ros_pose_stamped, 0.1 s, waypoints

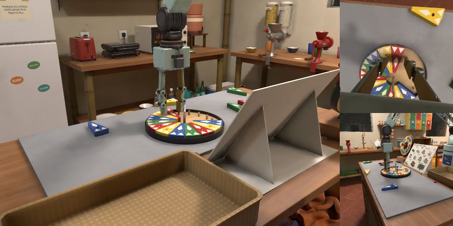R 871 -39 68, 0 0 -100, -6 -100 0, 62. Base. Camera 6 592 431, 76 -55 -34, -59 -81 -1
pose: {position: {x: 0.8714, y: -0.0394, z: 0.0682}, orientation: {x: 1.000, y: -0.029, z: 0.002, w: 0.001}}
gripper: {position: 0.0621}
base: {forward: 0.0000, left: 0.0000, turn_left: 0.000}

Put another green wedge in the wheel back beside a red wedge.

pose: {position: {x: 0.8715, y: -0.0394, z: 0.0752}, orientation: {x: 0.999, y: -0.035, z: 0.002, w: 0.000}}
base: {forward: 0.0000, left: -0.0003, turn_left: 0.000}
